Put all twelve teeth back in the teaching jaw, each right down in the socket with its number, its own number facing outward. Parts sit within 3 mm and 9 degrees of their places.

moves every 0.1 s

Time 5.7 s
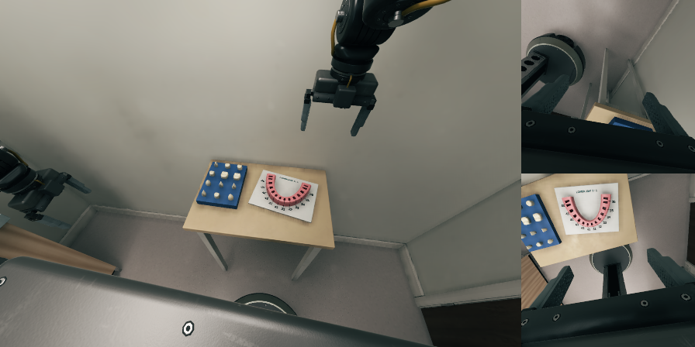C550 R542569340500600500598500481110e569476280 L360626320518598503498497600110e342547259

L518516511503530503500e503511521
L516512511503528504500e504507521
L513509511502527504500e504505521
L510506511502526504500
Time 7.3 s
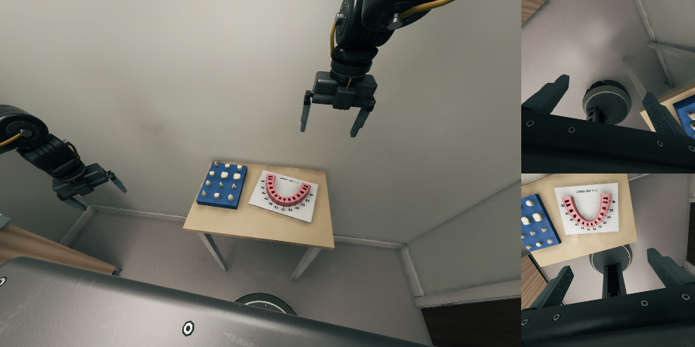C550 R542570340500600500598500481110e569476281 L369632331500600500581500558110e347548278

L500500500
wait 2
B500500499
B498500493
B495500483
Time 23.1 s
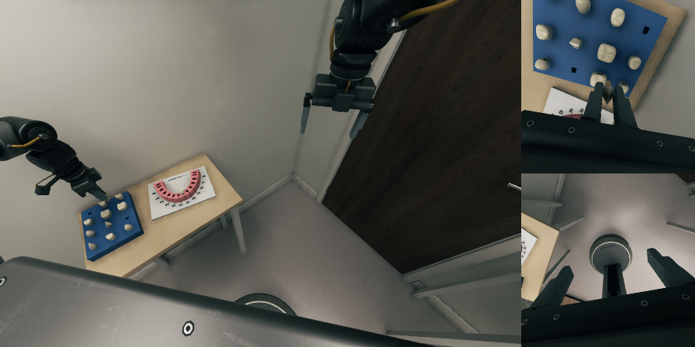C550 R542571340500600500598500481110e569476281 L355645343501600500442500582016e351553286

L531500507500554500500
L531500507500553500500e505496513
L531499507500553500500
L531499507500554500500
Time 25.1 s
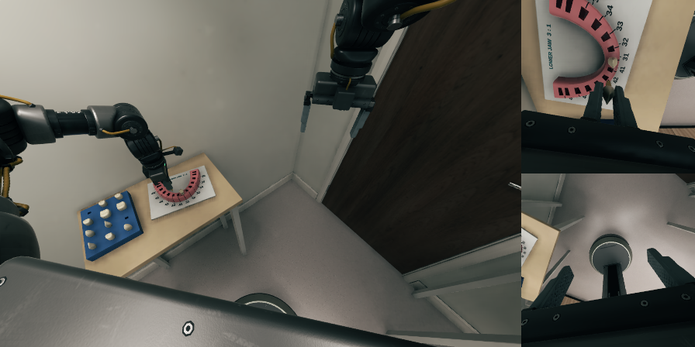C550 R542570340500600500598500481110e569476281 L412646355499600500534500406016e373548317

L509519502500516499500
L504518500500507499500
L501514500
L500507499
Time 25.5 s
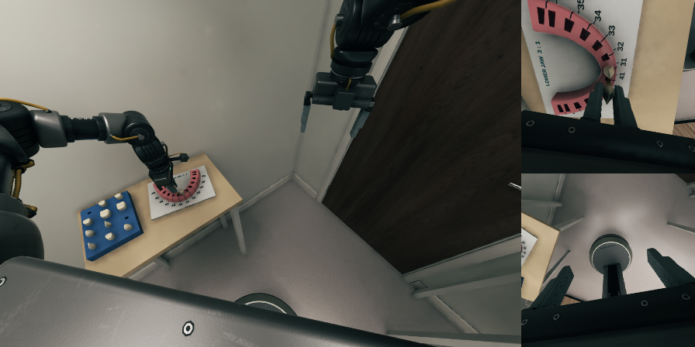C550 R542570340500600500598500481110e569476281 L414652355500600500525500403016e376551319

hold
hold
L500500500
hold
L500501501
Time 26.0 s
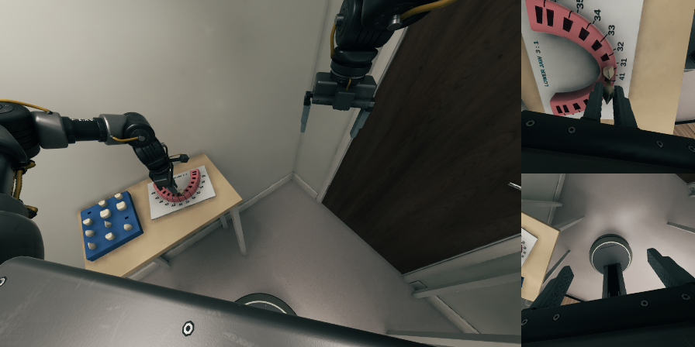C550 R542570340500600500598500481110e569476281 L414653355500600500525500403016e376551319

L501502501
L501503501
L500505500
L500506500
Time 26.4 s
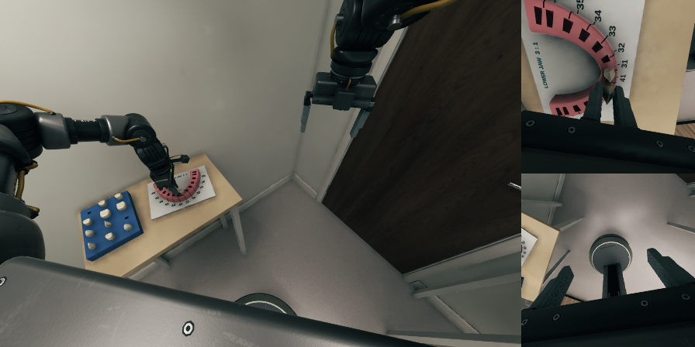C550 R542570340500600500598500481110e569476281 L414654355500600500525500403016e376552319

L500507499
L500506500
L500506500
L500506500
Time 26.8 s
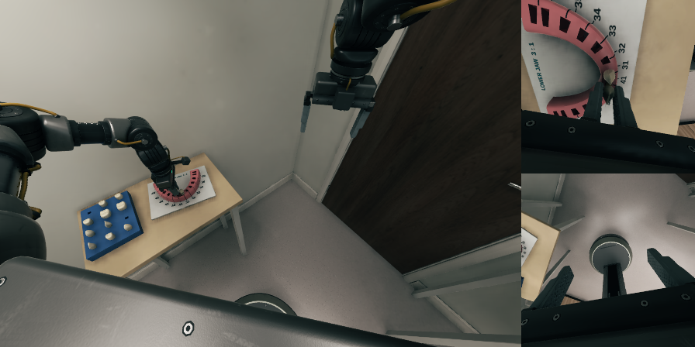C550 R542570340500600500598500481110e569476281 L414657355500600500525500403016e377554320

L500507500
L500506500
L500506500
L500506499
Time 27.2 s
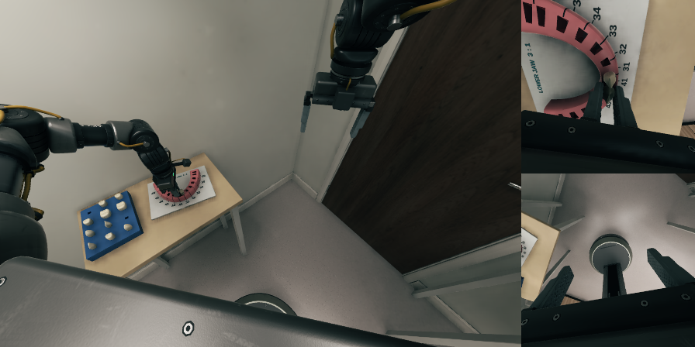C550 R542570340500600500598500481110e569476281 L414659355500600500525500403016e378555320

L500507499
L500506500
L500505500
hold
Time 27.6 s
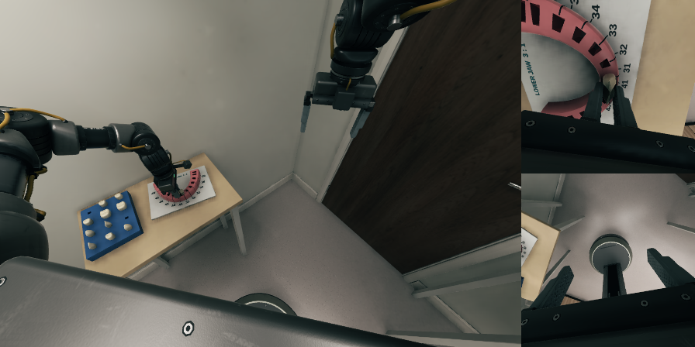C550 R542570340500600500598500481110e569476281 L414662355500600500525500403016e378556320

hold
hold
hold
L500501500500500501510
hold
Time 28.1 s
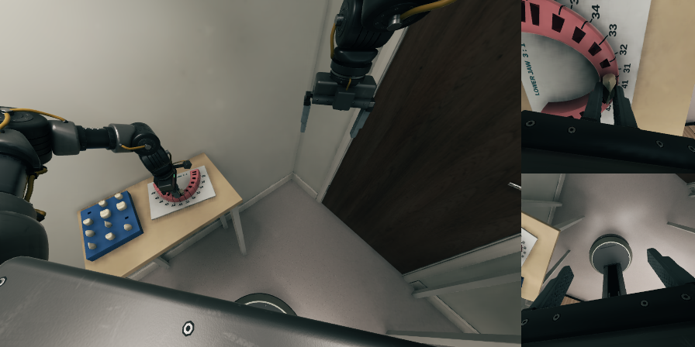C550 R542570340500600500598500481110e569476281 L414662355500600500525500403016e378557320

hold
hold
L501499500
L501494500
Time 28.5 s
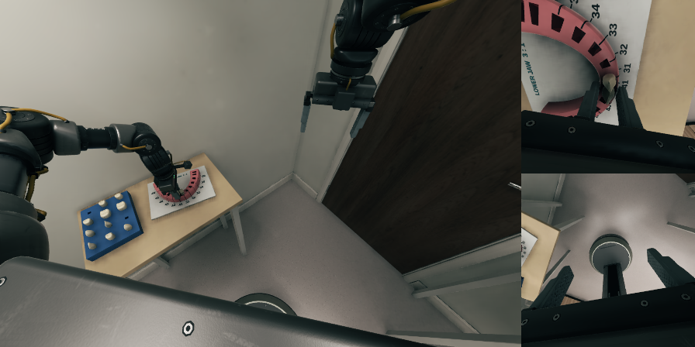C550 R542570340500600500598500481110e569476281 L414662355499600500525500403026e378557321

L500488500
L499479500500499500500
L497473498500497500508
L489475493500489500500
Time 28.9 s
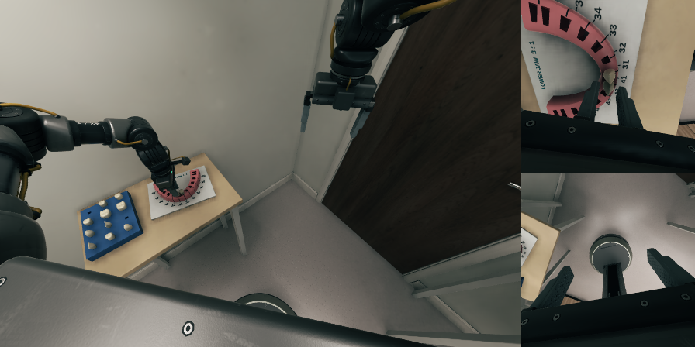C550 R542570340500600500598500481110e569476281 L413655355500600500526500404026e377553319

L479482487500480500500
L466491480500467500500
L456496474500457500500
L449499470500451500500
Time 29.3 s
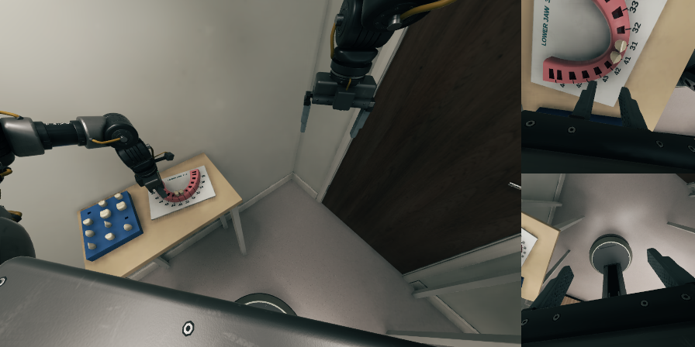C550 R542570340500600500598500481110e569476281 L402650349500600500560500420034e366551310

L448500469500449500500
L448500469500449500500e468499453
L448500468500448500500e472500454
L448500468500448500500e475501454
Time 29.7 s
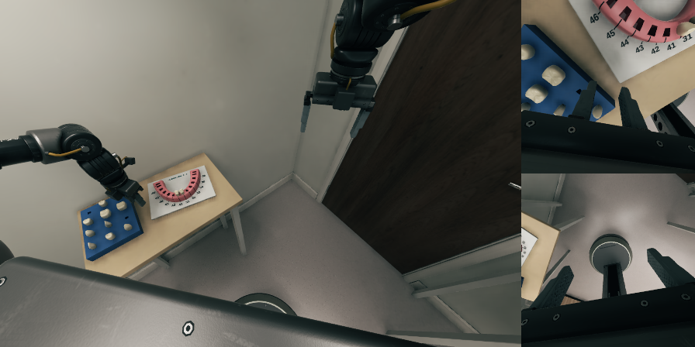C550 R542570340500600500598500481110e569476281 L382650337500600500597500475034e354552292

L448501469500448500500e478502454
L450505471500451500500e483501459
L454508473500455501500
L465509479500465501500
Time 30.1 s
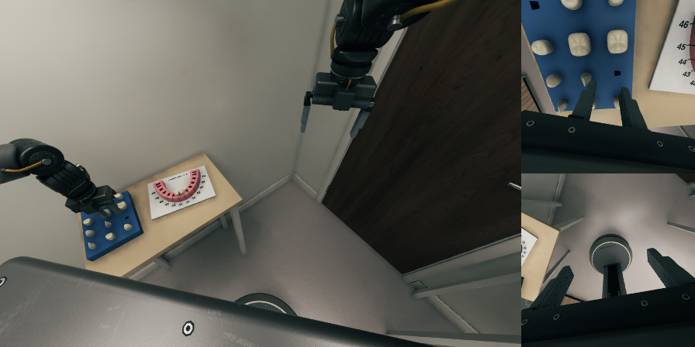C550 R542570340500600500598500481110e569476281 L363652326500600500592500538034e347553277

L476507485500476500500
L488504493500488500500
hold
hold
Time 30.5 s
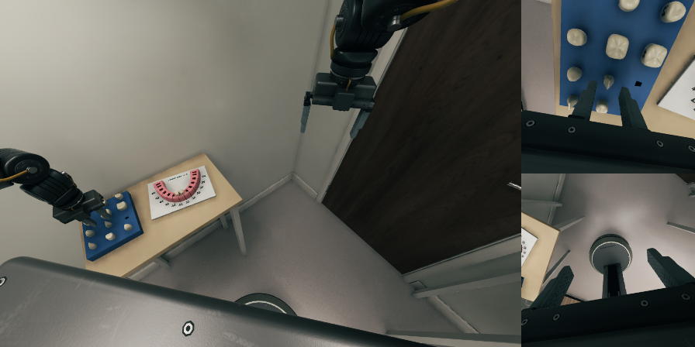C550 R542571340500600500598500481110e569476281 L357654322500600500582500558034e345553272

hold
L501508500
L501516500
L500523500
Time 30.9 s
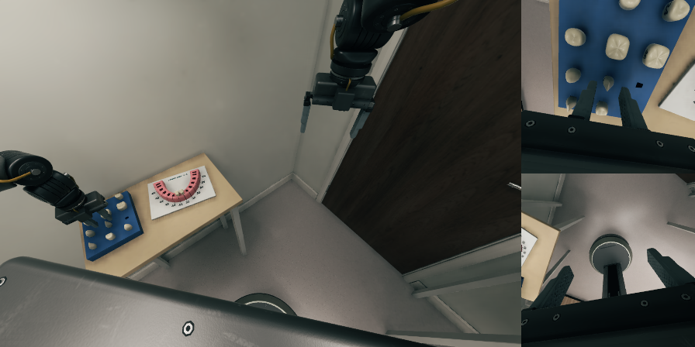C550 R542570340500600500598500481110e569476281 L357657322500600500582500558034e345553274

L500523501
L500519500
L500512500500500500480
hold
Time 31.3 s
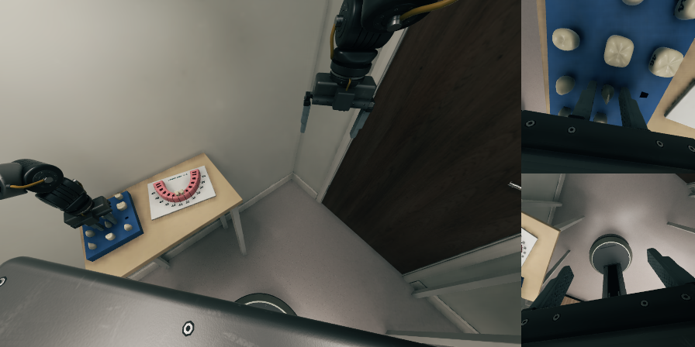C550 R542571340500600500598500481110e569476281 L357664322500600499582501558034e347555277

hold
hold
hold
hold
L501499500
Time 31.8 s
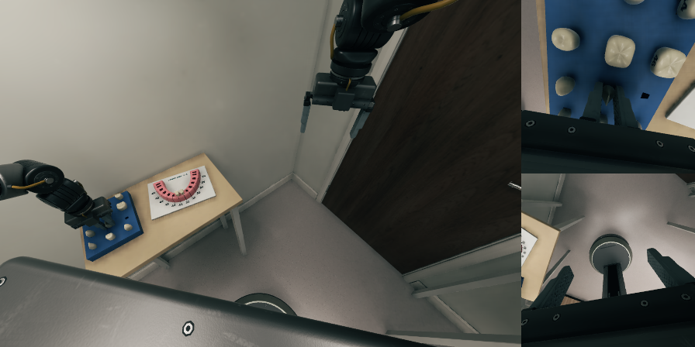C550 R542571340500600500598500481110e569476281 L357665322500600499582500558017e347555277

L501492500
L501483500
L502471501500498500500
L505463503500496500500
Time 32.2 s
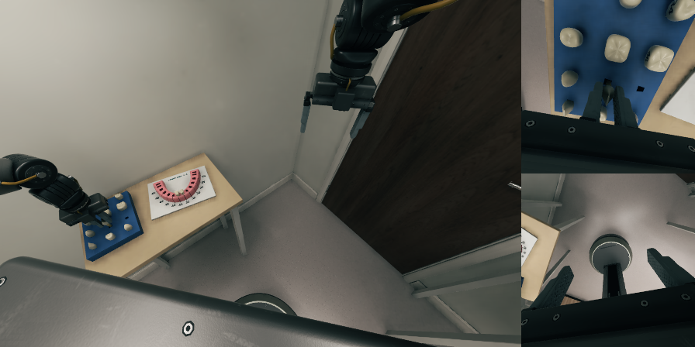C550 R542571340500600500598500481110e569476281 L357657323500600500581500559017e346554274

L515460509500487500500
L528463516500477500500
L544474526499464500500
L555486533499455500500
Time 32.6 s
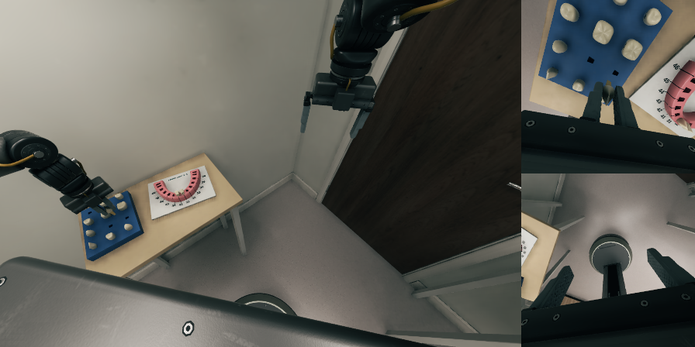C550 R542570340500600500598500481110e569476281 L366646328500600500563500578017e347552277

L561495538499449500500e523497556
L563499539500447500500e528497558
L563500538500446500500e533496558
L563500537500447500500e537501555
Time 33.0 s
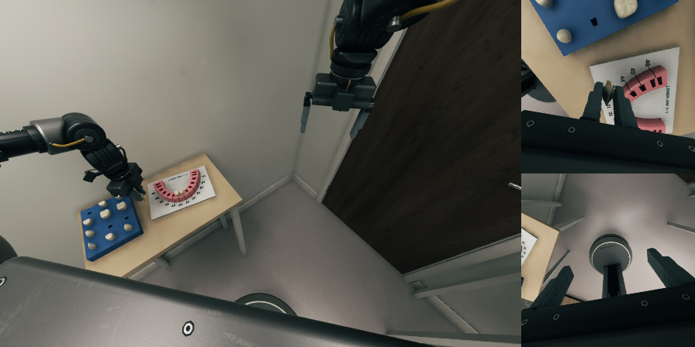C550 R542571340500600500598500481110e569476281 L392645343500600499492501600017e357551297

L563499537500447500500e541503553
L561500536501448500500e542507548
L556504533501452500500e542507542
L547510528500459500500
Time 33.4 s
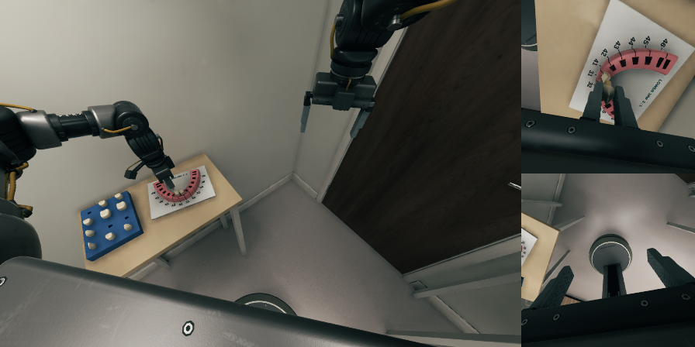C550 R542571340500600500598500481110e569476281 L415645356500600500434500575017e373553316

L532515519500472499500
L518519510501483499500
L506517504501493500500
L501513501
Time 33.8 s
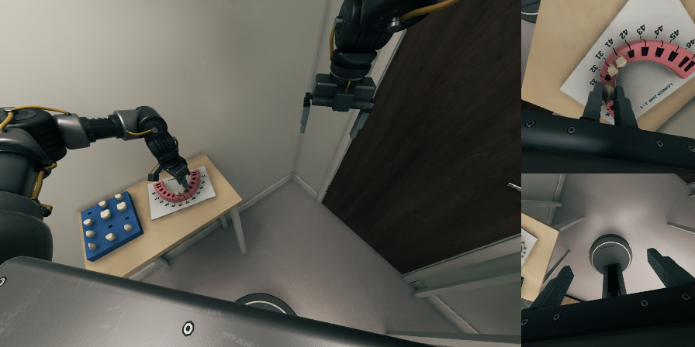C550 R542571340500600500598500481110e569476281 L421652360500600500420500559017e381558322

L500508500
hold
hold
hold
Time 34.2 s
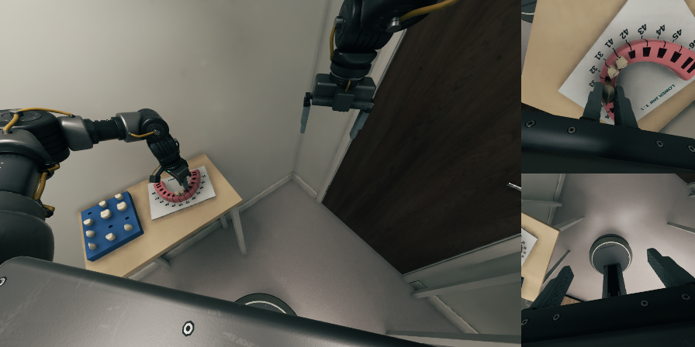C550 R542571340500600500598500481110e569476281 L422654361500600500420500559017e382559323

hold
L499500499
L499502498
L499504498
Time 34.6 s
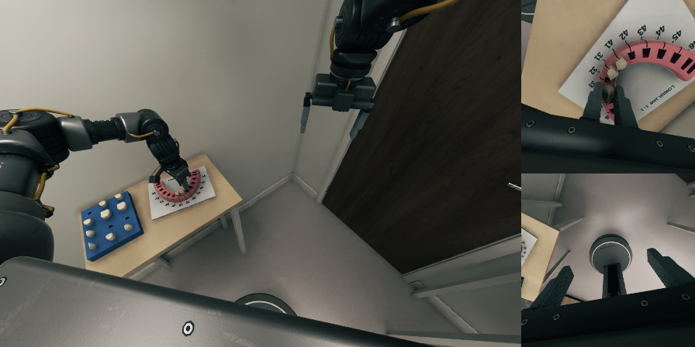C550 R542571340500600500598500481110e569476281 L421654360500600500420500560017e382559323

L500505499
L500506500
L501506500
L500506500
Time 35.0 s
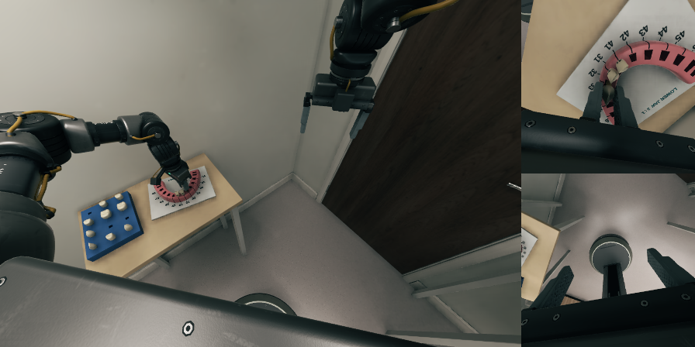C550 R542571340500600500598500481110e569476281 L421656360500600500420500560017e382561323

L500506500
L500507500
L500507500
L500506500
